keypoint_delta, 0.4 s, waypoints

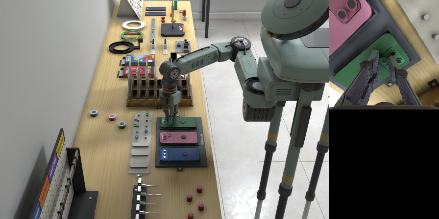R 15 1077 1544, 0 100 0, -77 0 64, 19. Base. Camera 1120, 0 55 83, 100 1 0

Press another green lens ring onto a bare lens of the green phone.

R505495496504499496498499502 B500500500
